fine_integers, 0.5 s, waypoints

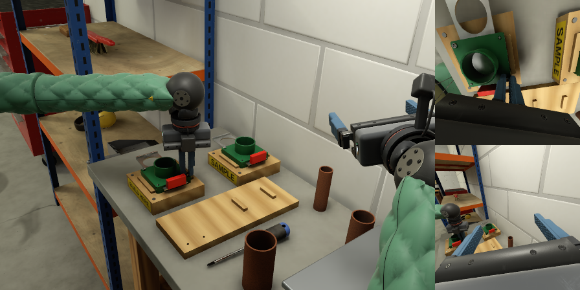R 874 -221 347, 68 73 -7, 73 -65 19, 110. L 817 189 70, 0 1 -100, 86 -51 0, 8. Base. Camera 306 -479 599, 59 65 -48, 74 -67 2
87396,-22051,34684,-17731,-9963,-17997,11000,81692,18888,7046,-27301,-15459,-56,794,0,0,0

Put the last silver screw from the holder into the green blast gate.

87384,-22071,34699,-17726,-9969,-18006,11000,81654,18870,6985,-31361,1536,-60,517,16,-5,-5
